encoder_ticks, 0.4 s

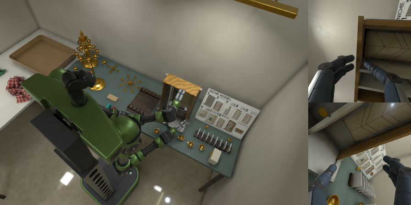R joints 18 -14 113 18 -60 -1, 571 -327 920, 97 -18 -16, 10 -32 94, 110, tips 0 -64 145, 12 63 147, -12 63 147. L joints -59 42 80 -53 -93 51, 614 -238 1232, 97 19 14, 13 5 -99, 22, tips 0 19 145, 12 -20 146, -12 -20 146. Torso joints 633. Base. Camera -175 -521 2276, 47 30 -83, 61 -79 6
2248,1894,3339,2256,1360,2032,110,0,-64,145,12,63,147,-12,63,147,1380,2524,2964,1443,994,2634,22,0,19,145,12,-20,146,-12,-20,146,633,0,0,2048

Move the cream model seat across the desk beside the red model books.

2267,1901,3335,2264,1427,2294,114,0,-65,145,12,65,147,-12,64,146,1366,2508,3123,1462,898,2637,24,0,21,145,12,-20,147,-12,-20,147,633,0,0,2048
